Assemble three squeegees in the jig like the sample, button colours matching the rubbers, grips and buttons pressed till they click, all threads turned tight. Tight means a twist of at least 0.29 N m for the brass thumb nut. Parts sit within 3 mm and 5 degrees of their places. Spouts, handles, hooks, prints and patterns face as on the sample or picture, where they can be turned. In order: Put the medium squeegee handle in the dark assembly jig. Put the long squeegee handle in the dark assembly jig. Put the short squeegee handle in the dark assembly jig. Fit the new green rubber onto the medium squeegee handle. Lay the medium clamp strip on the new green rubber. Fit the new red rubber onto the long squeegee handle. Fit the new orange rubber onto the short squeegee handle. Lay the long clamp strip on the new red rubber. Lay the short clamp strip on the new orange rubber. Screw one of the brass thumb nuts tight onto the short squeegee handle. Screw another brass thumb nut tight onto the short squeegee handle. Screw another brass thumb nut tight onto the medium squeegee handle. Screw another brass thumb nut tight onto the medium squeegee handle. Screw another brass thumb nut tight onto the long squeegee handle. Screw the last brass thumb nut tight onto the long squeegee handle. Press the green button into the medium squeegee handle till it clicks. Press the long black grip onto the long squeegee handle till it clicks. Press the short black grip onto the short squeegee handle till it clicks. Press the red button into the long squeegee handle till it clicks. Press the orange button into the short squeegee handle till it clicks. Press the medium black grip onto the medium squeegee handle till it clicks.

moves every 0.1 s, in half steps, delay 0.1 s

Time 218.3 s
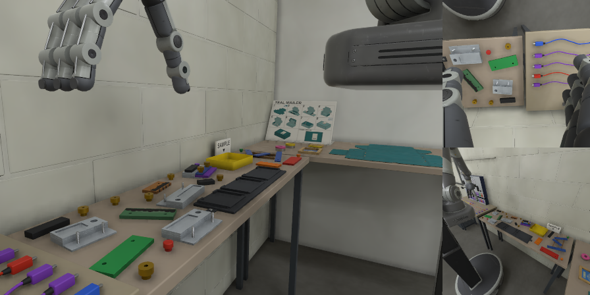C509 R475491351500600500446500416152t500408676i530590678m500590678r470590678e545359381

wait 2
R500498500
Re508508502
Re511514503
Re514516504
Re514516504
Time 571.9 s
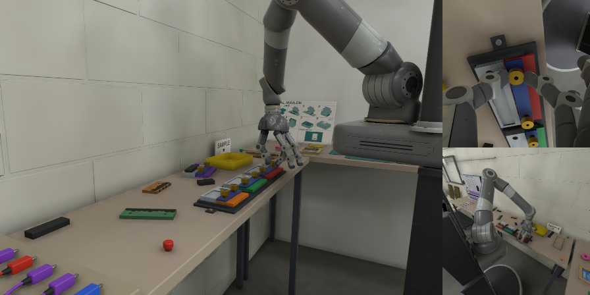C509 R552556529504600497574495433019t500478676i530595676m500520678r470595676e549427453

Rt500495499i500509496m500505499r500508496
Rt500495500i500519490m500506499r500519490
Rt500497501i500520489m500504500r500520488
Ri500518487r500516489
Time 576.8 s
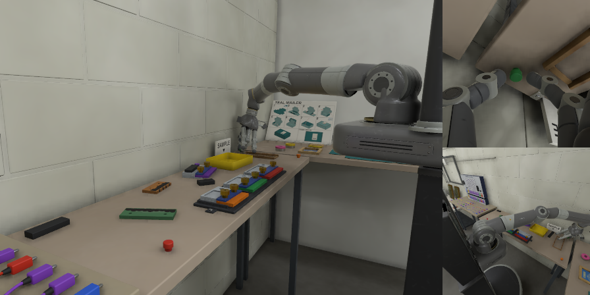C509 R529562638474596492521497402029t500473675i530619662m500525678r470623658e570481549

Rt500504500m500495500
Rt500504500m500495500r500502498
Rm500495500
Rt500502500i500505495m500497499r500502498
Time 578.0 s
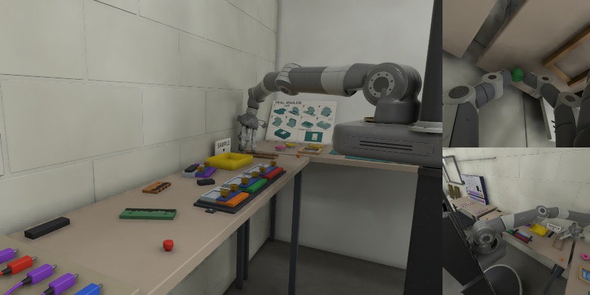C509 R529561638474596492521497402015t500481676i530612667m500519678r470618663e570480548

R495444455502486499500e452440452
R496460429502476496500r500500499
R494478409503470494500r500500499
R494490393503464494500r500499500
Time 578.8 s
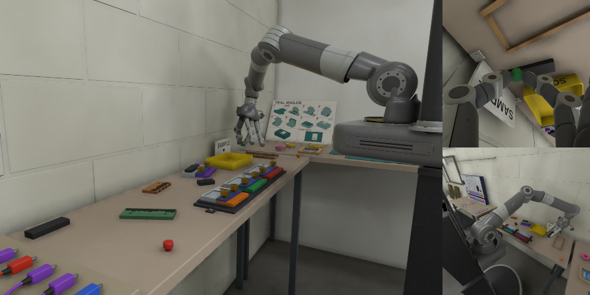C509 R527549603482598489557502418014t500481676i530614666m500519678r470612667e548451517

R493500375499458494500
R493500375499456494500
R494500372499456494500
R494500372497458495500
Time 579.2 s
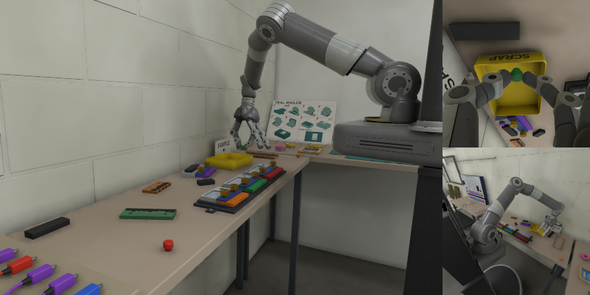C509 R526549579488598485578500437014t500481676i530614666m500519678r470611668e545438497

R495500374495458496500
R495500374496456498500e513464421
R492500373496456498500e516466424
R492500373494458497500e523466431
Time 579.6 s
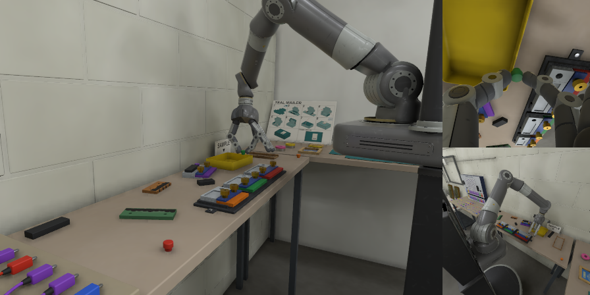C509 R525549551496598482594498466014t500481676i530614666m500519678r470611668e547428479

R494500377494458497500
R494500377493458500500
R493502375493458500500
R493504384492462498500
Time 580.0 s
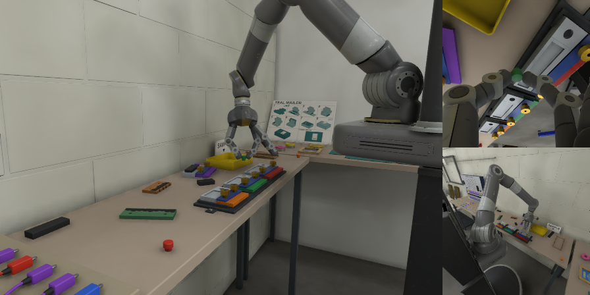C509 R523549519504598478600496502014t500481676i530614666m500519678r470611668e553420464

R495504399492466498500
R497510423493474500500
R498516448496484500500
R498520476497492502500
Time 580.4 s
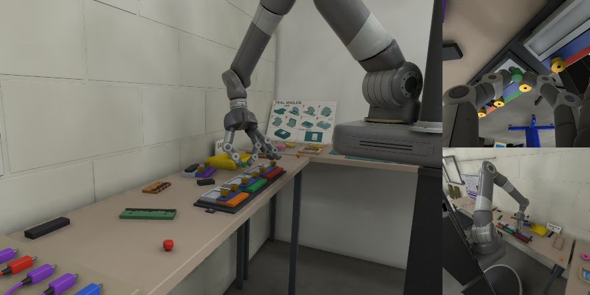C509 R522550497511596476596496528014t500481676i530614666m500519678r470611668e558417455

R500520493
R501512502
hold
hold
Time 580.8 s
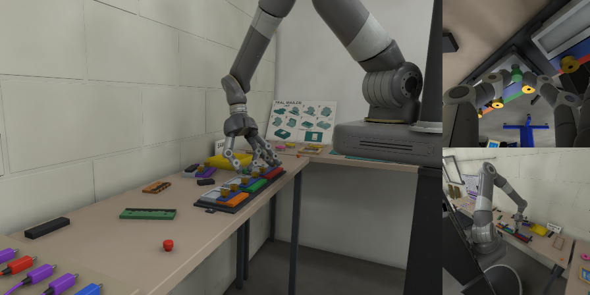C509 R522554494511596475595497531014t500481676i530614666m500519678r470611668e556418455

hold
R498500501
R497502499
R497506499
R498508501
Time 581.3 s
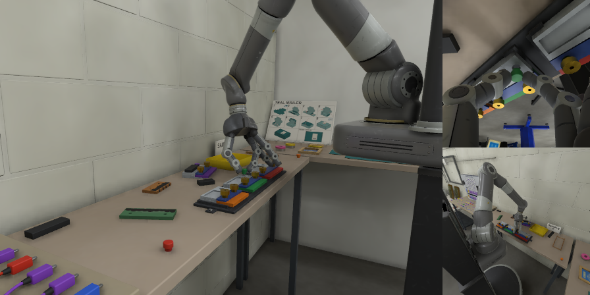C509 R522554494511596475595497531014t500481676i530614666m500519678r470611668e556418455

R501508502
R503508501
R502506499
hold
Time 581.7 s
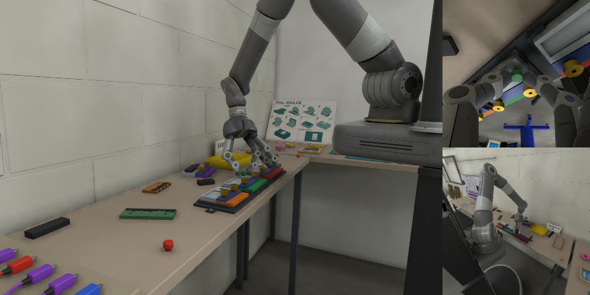C509 R522556494511596475595498531014t500481676i530614666m500519678r470611668e555419455

R500502500
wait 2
R500500500
R500498500
hold
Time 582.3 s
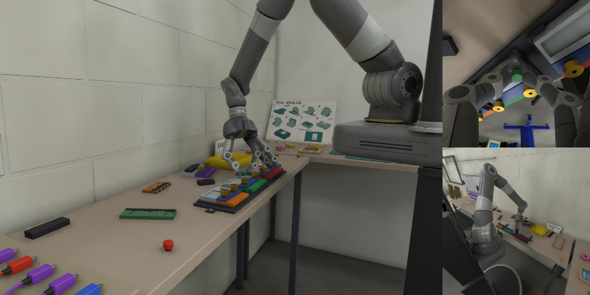C509 R522556494511596475595498531014t500481676i530614666m500519678r470611668e555419455

hold
R500502500
R500504500
hold
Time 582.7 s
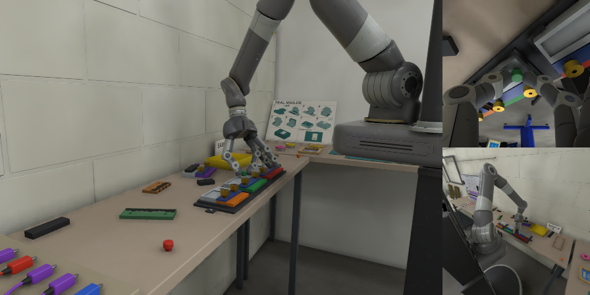C509 R521556494511596475595498531014t500481676i530614666m500519678r470611668e555419455

hold
R501500502
R501498502
hold
hold
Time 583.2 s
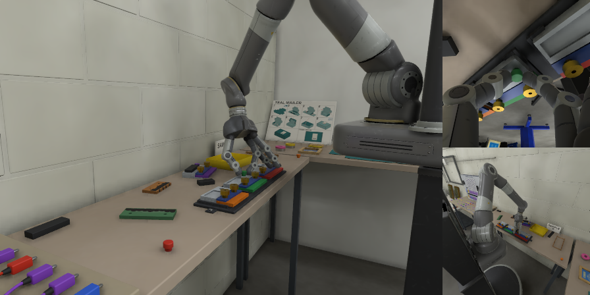C509 R522556494511596475595498531014t500481676i530614666m500519678r470611668e555419455

hold
R498502501
R500502500
hold
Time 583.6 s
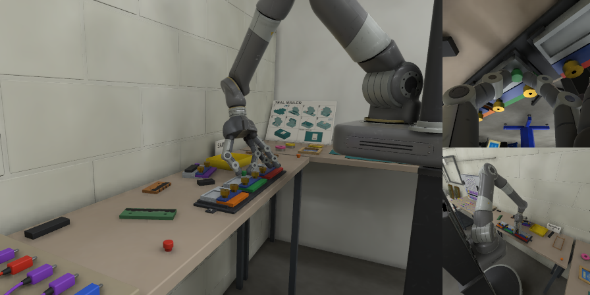C509 R521556494511596475595498531014t500481676i530614666m500519678r470611668e555419455

hold
R501502502
hold
R500502500
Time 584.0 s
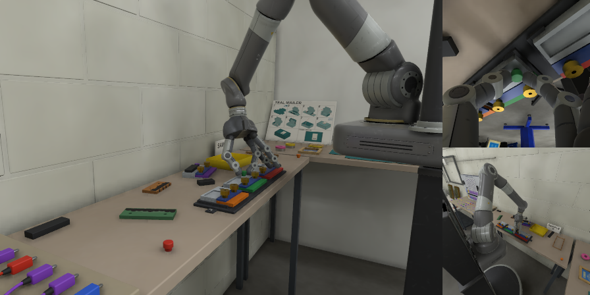C509 R522556494511596475595498531014t500481676i530614666m500519678r470611668e555419456

hold
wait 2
R500498500
R500494500
R500490500
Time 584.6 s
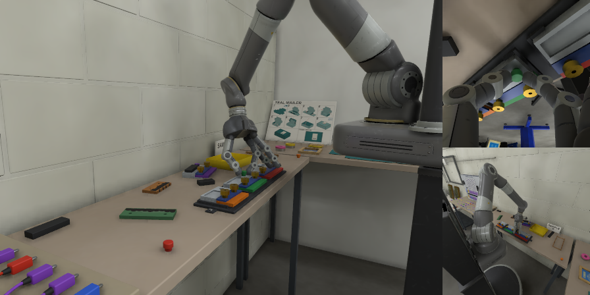C509 R521556494511596475595498531014t500481676i530614666m500519678r470611668e555419455

R500488500
hold
R500498500
hold
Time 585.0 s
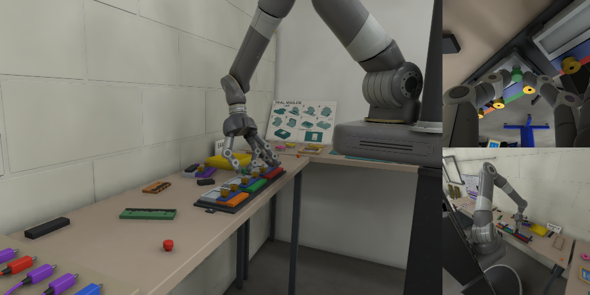C509 R522554494511596475595498531014t500481676i530614666m500519678r470611668e556418455

hold
R500506500
R500510500
R500508500
R500504500
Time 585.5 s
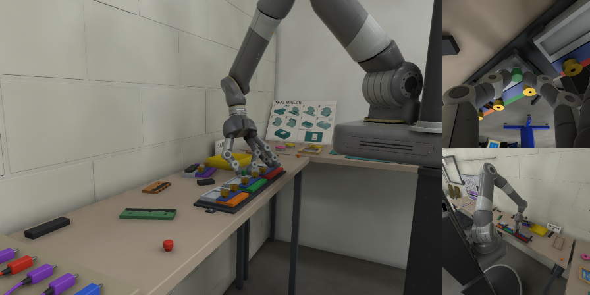C509 R521555494511596475595498531014t500481676i530614666m500519678r470611668e556419455

hold
hold
R502500499
R503502501
R501502502
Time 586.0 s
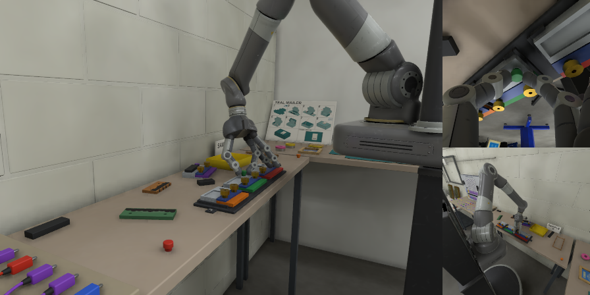C509 R522556494511596475595498531014t500481676i530614666m500519678r470611668e555419455

R498502501
hold
R499500498
R501502497
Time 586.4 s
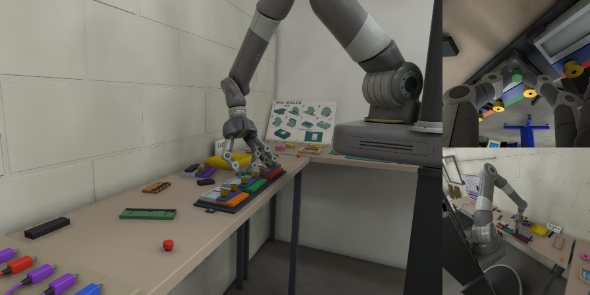C509 R521556494511596475595498531014t500481676i530614666m500519678r470611668e555419456

R502502499
R501502502
hold
hold
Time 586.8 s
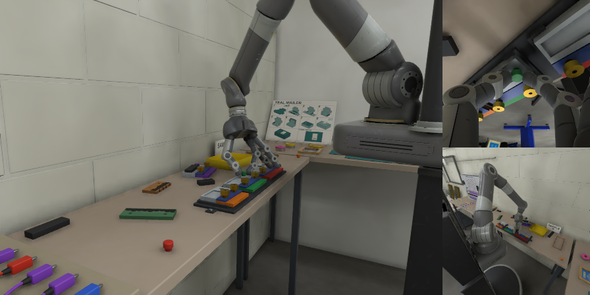C509 R521556494511596475595498531014t500481676i530614666m500519678r470611668e555419456

Rt500501500i500501499m500497499
Rt500501500i500501500m500499500
Rt500498500m500502500
Rt500497500i500501499m500503500
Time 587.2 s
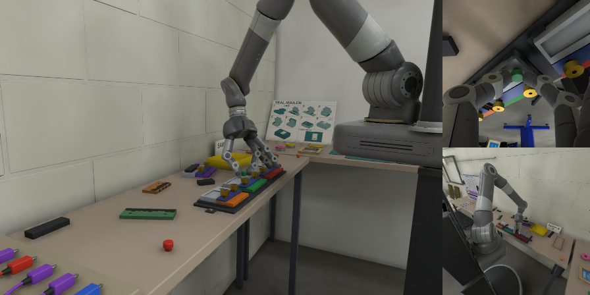C509 R521556494511596474595498531015t500481676i530613667m500520679r470611668e555419456

Rt500495500m500504500
R500502500t500495500i500499501
Rt500494501i500501500
Ri500500501
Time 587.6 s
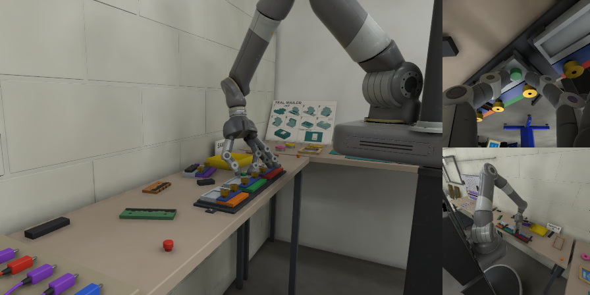C509 R522556494511596475595498531021t500479675i530614666m500523679r470611668e555419456

Rt500495501
hold
R500496500
R502486499502500499500i500499501
